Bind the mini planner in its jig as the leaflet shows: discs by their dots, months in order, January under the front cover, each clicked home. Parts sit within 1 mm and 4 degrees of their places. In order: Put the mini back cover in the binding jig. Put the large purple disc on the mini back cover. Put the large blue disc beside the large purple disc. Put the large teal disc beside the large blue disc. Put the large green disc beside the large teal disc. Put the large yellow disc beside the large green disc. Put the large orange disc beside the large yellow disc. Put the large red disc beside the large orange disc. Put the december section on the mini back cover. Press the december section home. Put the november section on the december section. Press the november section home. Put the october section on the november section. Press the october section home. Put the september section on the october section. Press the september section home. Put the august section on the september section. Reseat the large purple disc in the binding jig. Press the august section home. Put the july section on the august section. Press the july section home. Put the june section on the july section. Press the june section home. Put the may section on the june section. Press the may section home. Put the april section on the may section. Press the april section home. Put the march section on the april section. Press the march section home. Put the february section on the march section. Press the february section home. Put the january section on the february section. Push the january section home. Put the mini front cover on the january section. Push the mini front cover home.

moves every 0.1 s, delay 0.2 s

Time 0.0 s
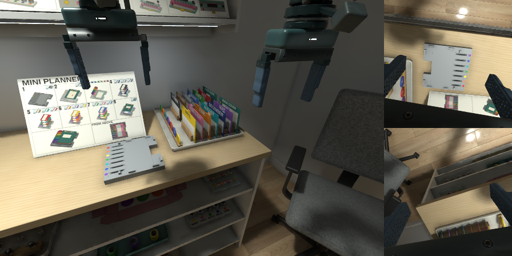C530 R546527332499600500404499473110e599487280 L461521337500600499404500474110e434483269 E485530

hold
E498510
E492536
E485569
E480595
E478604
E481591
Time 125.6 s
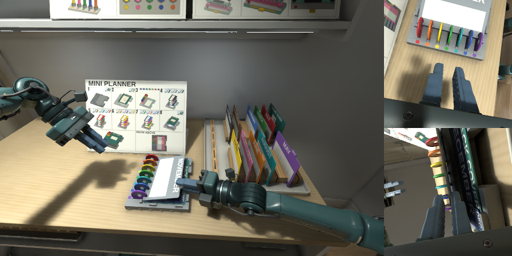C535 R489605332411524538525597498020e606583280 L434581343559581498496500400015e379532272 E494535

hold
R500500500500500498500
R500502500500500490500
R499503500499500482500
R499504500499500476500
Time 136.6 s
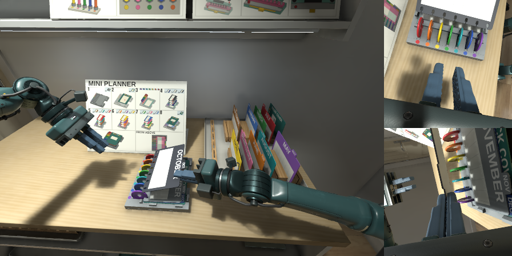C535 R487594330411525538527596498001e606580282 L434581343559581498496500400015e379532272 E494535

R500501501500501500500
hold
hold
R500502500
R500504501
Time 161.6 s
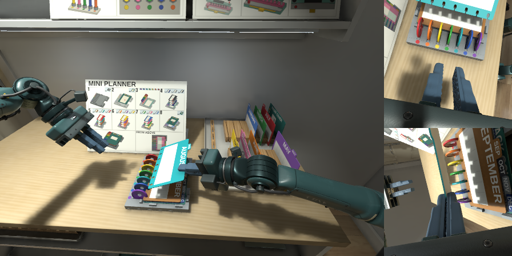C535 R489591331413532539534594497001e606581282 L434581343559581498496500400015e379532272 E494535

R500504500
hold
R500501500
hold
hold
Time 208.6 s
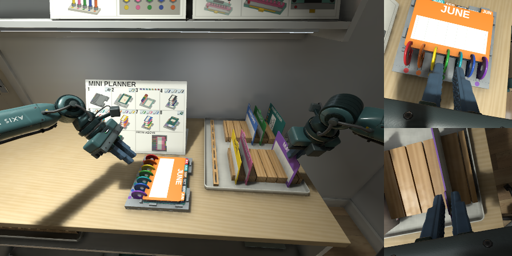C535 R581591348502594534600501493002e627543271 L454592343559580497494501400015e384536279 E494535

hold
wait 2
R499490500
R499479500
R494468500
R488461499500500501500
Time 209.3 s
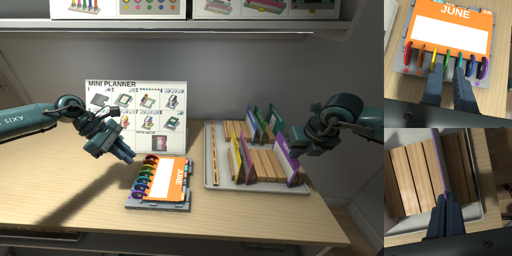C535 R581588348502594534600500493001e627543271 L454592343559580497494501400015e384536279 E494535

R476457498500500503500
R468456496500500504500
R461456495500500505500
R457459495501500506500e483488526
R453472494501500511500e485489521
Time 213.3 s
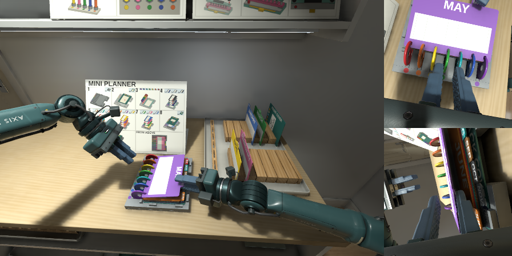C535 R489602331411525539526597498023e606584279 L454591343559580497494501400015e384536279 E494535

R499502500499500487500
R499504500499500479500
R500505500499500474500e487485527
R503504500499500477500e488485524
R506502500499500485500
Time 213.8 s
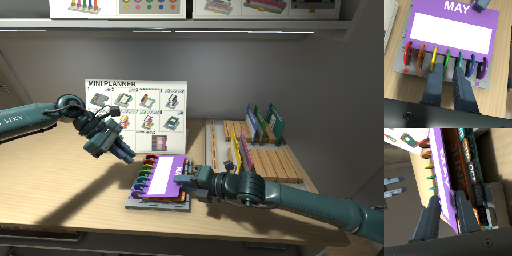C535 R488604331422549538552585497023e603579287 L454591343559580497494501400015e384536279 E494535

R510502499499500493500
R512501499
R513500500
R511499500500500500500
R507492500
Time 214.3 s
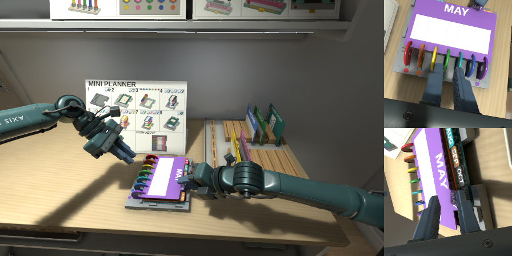C535 R494605331430560538564577496023e604575289 L454592343559580497494501400015e384536279 E494535

R502486501499499499500
R497486505496497494500
R493491510492495489500
R489496516488492483500
R487499519485489479477
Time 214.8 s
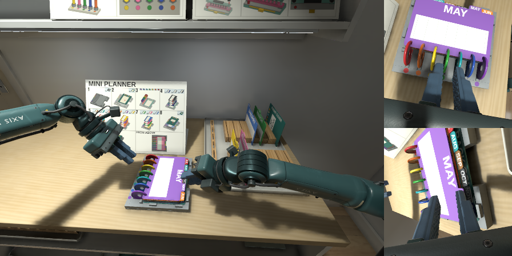C535 R494599333434568531570571494023e602570295 L454592343559580497494501400015e384536279 E494535

R487499517485489480500
R490499514487491483500
R494500508492494489500
R498499504497498495500
R500500501
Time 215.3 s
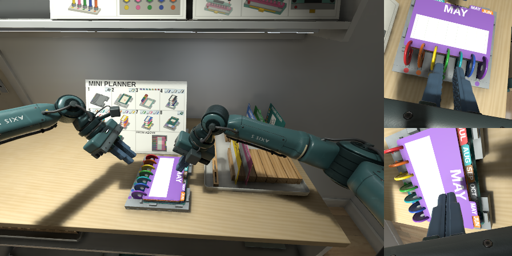C535 R488599341456590503590544495000e581560311 L454592343559580497494501400015e384536279 E494535

R500500500500500500500
hold
hold
R493502501
R485505501
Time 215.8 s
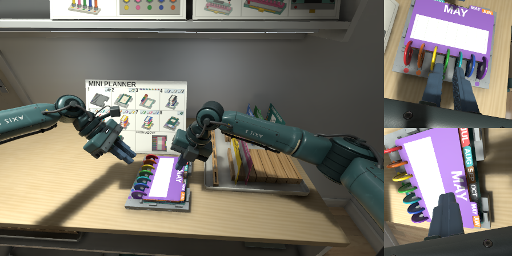C535 R488599341457590502590543495000e580559311 L454592343559580497494501400015e384536279 E494535

R473509501
R464512502
R466515502
R476518501
R487518501
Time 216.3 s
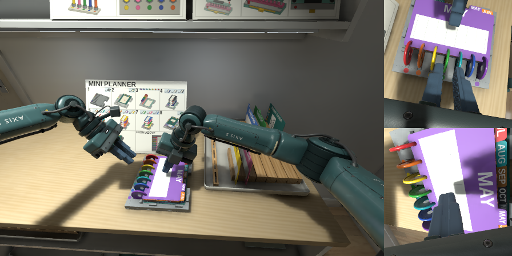C535 R473605342458591501590542495000e567562314 L454592343559580497494501400015e385536279 E494535

R494516501
R497515500
R497518500
hold
hold
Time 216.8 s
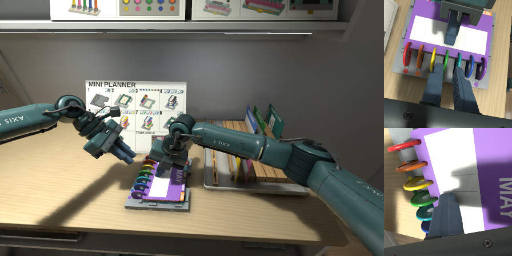C535 R470609343457590502590543495000e563564314 L453591343559580497494501400015e384536280 E494535

R497513500
R498507500
R499493500
R501478501500500500524
R509468502501500499500
R520469502503501496500
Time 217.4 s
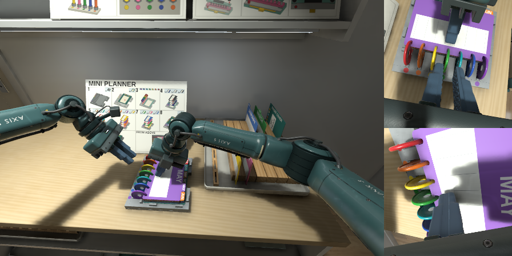C535 R471602342458591502591542495008e563562314 L454592343559580497494501400015e385536279 E494535

R535474504505502493500
R547477506507502491500e532477499
R555478507508502489500
R559479507508502488500
R561480507508502488500
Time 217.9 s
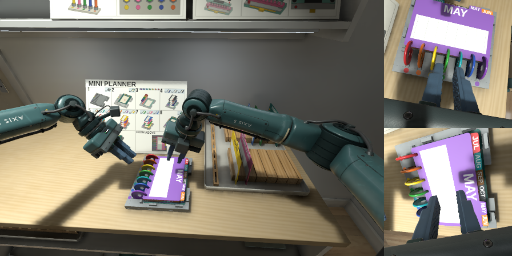C535 R491590345471595513595530496024e577550314 L454591343559580497494501400015e384536279 E494535

R562482506508502488500
R563486506508502487500
R562489505508502487500
R554491504507502489500
R542492503505502492500
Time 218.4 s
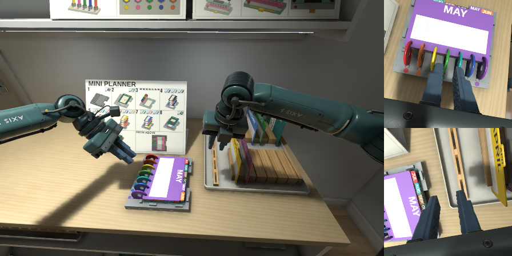C535 R524581348493596529600509495024e597542306 L454591343559580497494501400015e384536279 E494535

R525495502503501495500
R512498501501500497500
hold
hold
R500501500
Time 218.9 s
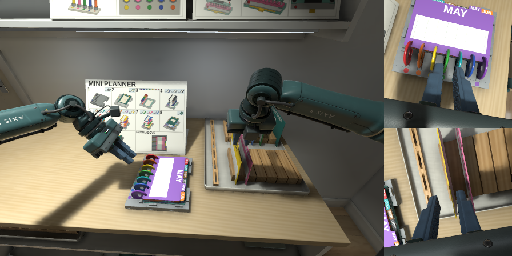C535 R537579349502594534600500494024e604540301 L454591343559580497494501400015e384536279 E494535

hold
R500501500
R500507500
R501514500501500499500
R501519500
R501521500
R500523500
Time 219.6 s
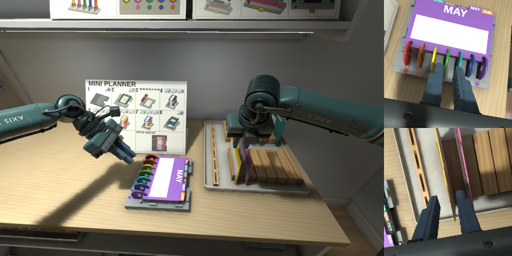C535 R537584349503594535600499494024e604543301 L454591343559580497494501400015e384536279 E494535

R500521500
R500514500e499502500
R500508500
hold
hold
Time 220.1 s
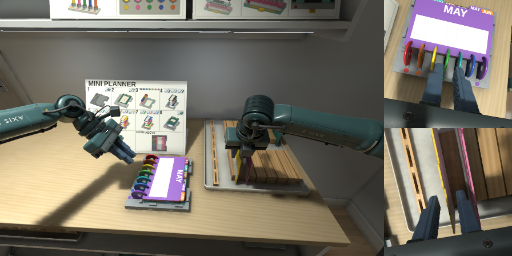C535 R537593349503594535600499494024e605546300 L454591343559580497494501400015e384536279 E494535

R500500500500501500476
hold
hold
hold
hold
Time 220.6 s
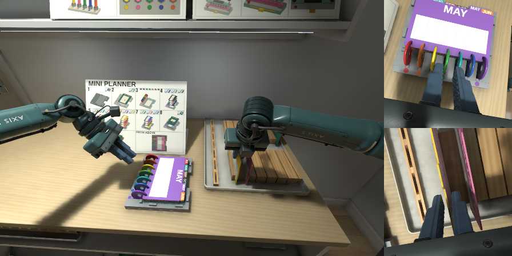C535 R537593349503594535600499493002e605546300 L454592343559580497494501400015e384536279 E494535

hold
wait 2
R501490500
R499479499500500501500
R493470497500500505500
R484468493499500511500
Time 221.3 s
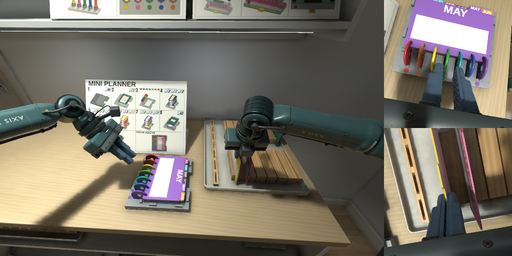C535 R537589349502594535600500494001e605544300 L454592343559580497494501400015e384536279 E494535

R468475488500500523500
R458489483500500531500
R453502481501500533500
R450509482502500533500
R449513482503500533500e507528487
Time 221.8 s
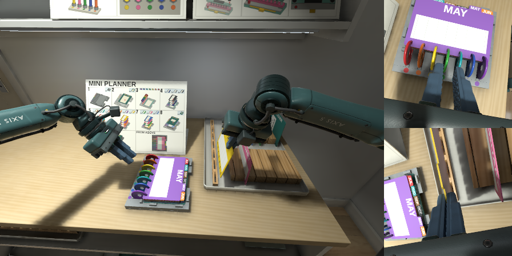C535 R523579343469589534593536493001e609547297 L454591343559580497494501400015e384536279 E494535

R449514482503500533500e503532488
R451517482503500534500e497540487
R455519484502500533500
R465521486502500530500
R476521489502500525500
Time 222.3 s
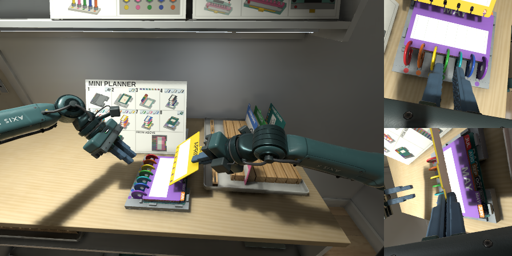C535 R496587334424553538556583496001e609567290 L454591343559580497494501400015e384536279 E494535

R486516492501499517500
R494509496501500509500
R498505499
R500502500500500501500
hold
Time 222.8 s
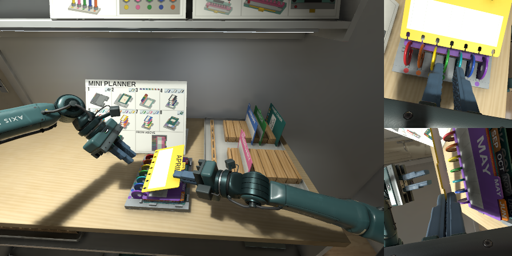C535 R487595330411525539526597498001e606582281 L454591343559580497494501400015e384536279 E494535

hold
R500503500
R499505501
R499506501
R499506501e496508495
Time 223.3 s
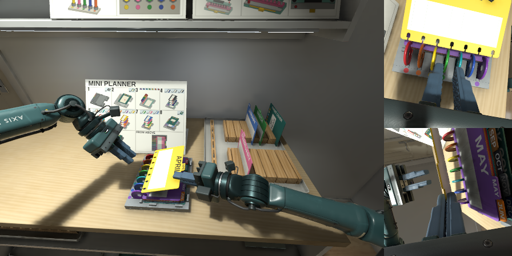C535 R487595330411524539526597498001e606582281 L454591343559580497494501400015e384536279 E494535

R499510500
R500513500500501500500
R500511500
R500508500500500499522
hold
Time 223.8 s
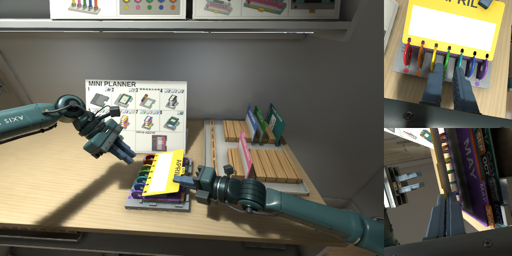C535 R487601331412524540526597498001e604586279 L454592343559580497494501400015e384536279 E494535

R500501500500500500500
hold
hold
hold
hold
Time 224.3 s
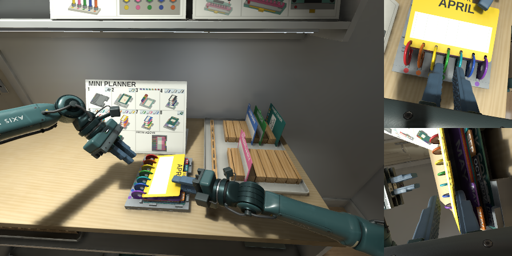C535 R487602331412525540526596498023e604586279 L454592343559580497494501400015e384536279 E494535

hold
R500501500500500499500
R500502500500500492500
R499502500499500484500
R499503501499500477500e490488524
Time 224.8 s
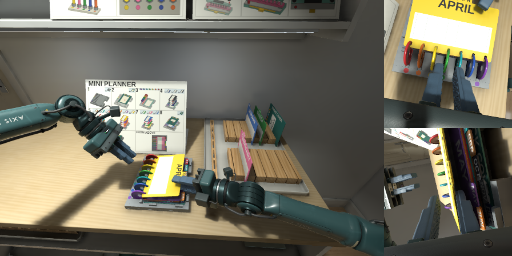C535 R487603331412527540528596498023e604586279 L454592343559580497494501400015e384536279 E494535

R500504500499500473500
R503503500499500479500
R507502500499500488500
R511501499499500494500
R512500499
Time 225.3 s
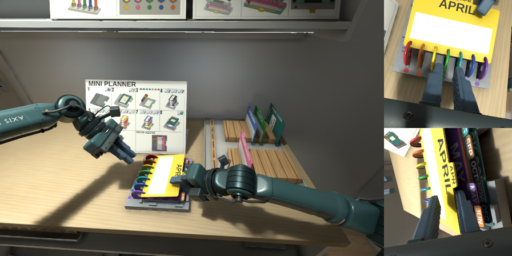C535 R487604331429558539562578496023e599581290 L454592343559580497494501400015e384536279 E494535

R509497499
R506494501
R502487503498499498500
R499484505496497495500e495483517
R496490511492494489500
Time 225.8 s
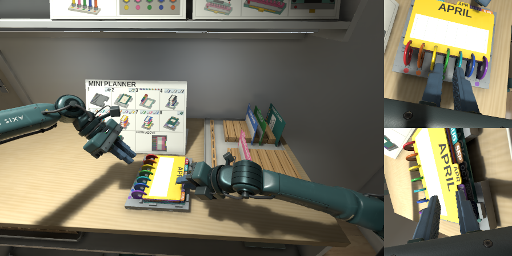C535 R492601331431562537566575495023e601577290 L454592343559580497494501400015e384536279 E494535

R493498517487491483477
R492500520485489479500
R493499519485489479500
R495498514488492484500
R497499508492495490500
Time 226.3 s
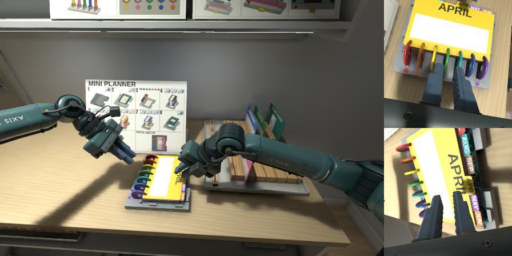C535 R489599338447584514584554493007e585564308 L454592343559580497494501400015e384536279 E494535

R499500504
R499500501499500499500
R500500500
hold
R499501501
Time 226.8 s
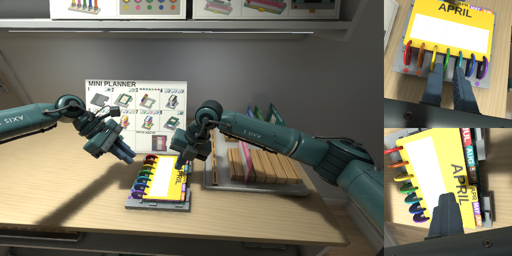C535 R487598341458591502591542494000e578561311 L454592343559580497494501400015e384536279 E494535

R494503501
R486505501
R473508501
R464512502
R467516502
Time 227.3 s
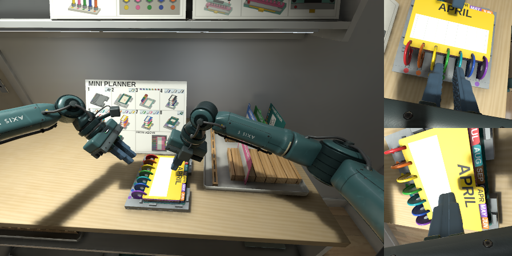C535 R481600342458591502590542494000e572562312 L453592343559580497494501400015e384536279 E494535

R475518501501500500500
R486518501
R494516501
R498515500
R498518500
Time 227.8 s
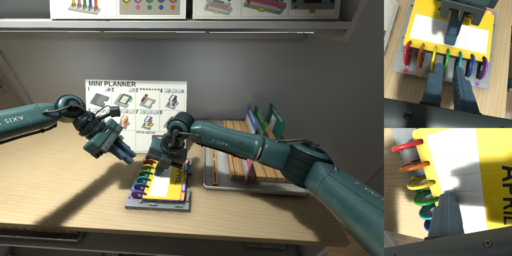C535 R469608343458591502590542495000e562565313 L453591343559580497494501400015e384536279 E494535

hold
hold
R498513501
R499507501
R500493501
R502478501500500500524
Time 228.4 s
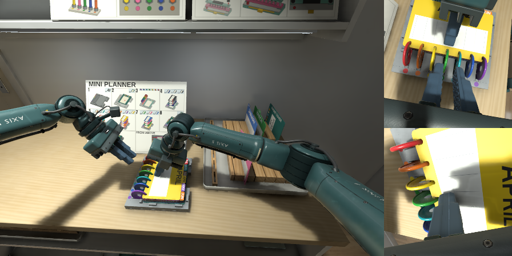C535 R470608343458591502591542494000e562565313 L453592343559580497494501400015e384536279 E494535

R508469505501500499500
R517471511501500498500
R530478520502501497500
R541483527504501495500
R548485531505501494500
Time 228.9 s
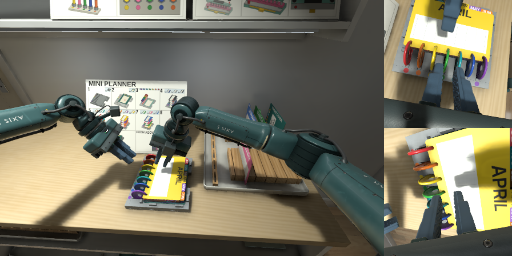C535 R477595347461592504592539495024e566558315 L454591343559580497494501400015e384536279 E494535

R550484533504501493500
R551484533504501493500
R551484533505501493500
R552484533505501493500
R553485533505501493500
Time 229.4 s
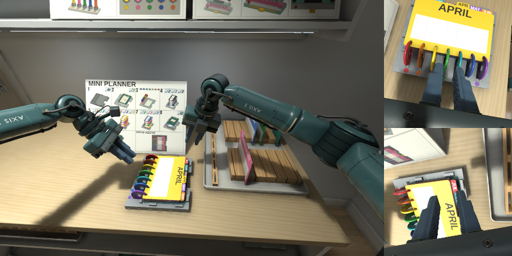C535 R504587365472595513596528496024e578550314 L454592343559580497494501400015e384536279 E494535

R553488532505501493500
R555492530505502493500
R556495528504502493500
R557497528505501493500
R557498528505501493500
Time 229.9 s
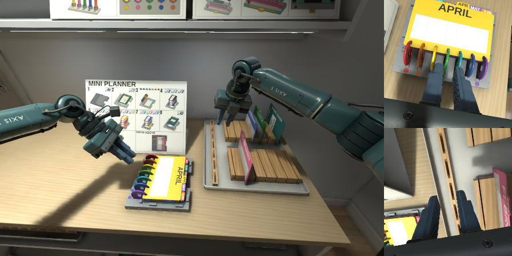C535 R534581382485596522599516495024e587543311 L454592343559580497494501400015e384536279 E494535

R557498527505501493500
R556497527505501493500
R555497526505501493500
R546498522504501495500
R535498517503501496500
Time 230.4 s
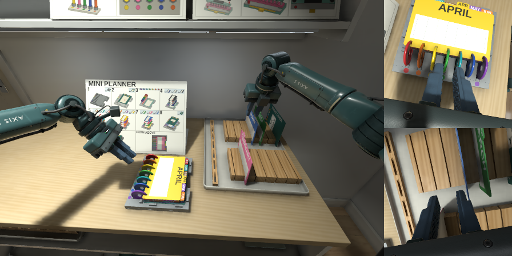C535 R565580397498595531600504495024e590540310 L454592343559580497494501400015e384536279 E494535

R520498510502501497500
R509499504
hold
hold
hold
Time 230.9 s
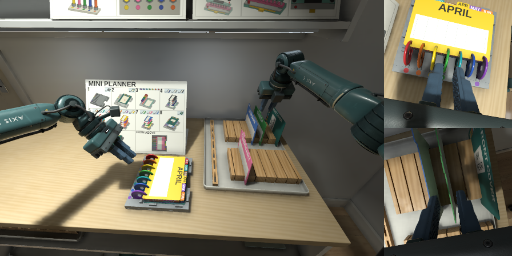C535 R576579402502594534600500494024e589539311 L454592343559580497494501400015e384536279 E494535

R499507501501500500500
R499515501
R500521501
R500523501
R499524500
R499521500
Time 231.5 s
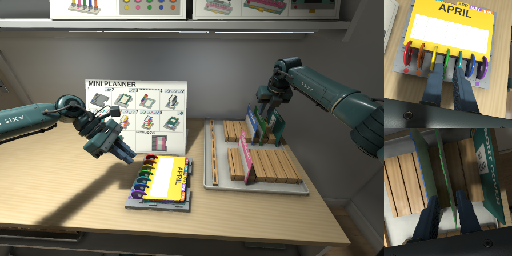C535 R575586402502594535600500494024e589543310 L454592343559580497494501400015e384536279 E494535

R500515500
R500509500
R500504500
hold
R500499500501500500476
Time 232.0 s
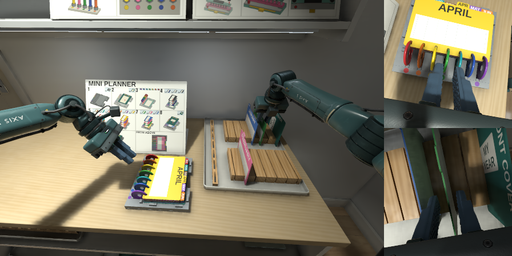C535 R575594402502594534600500494024e589546310 L454592343559580497494501400015e384536279 E494535

hold
hold
hold
hold
hold
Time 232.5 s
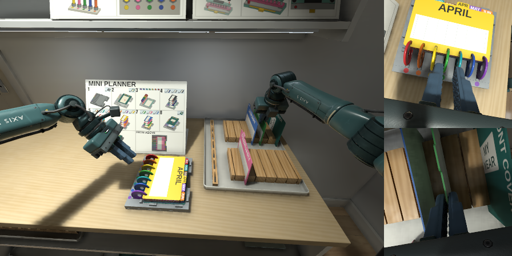C535 R575594402502594535600500494002e590546310 L454592343559580497494501400015e384536279 E494535

R500491501
R500480500
R499468495500500501500
R497461488501500501500
R495457477504500502500
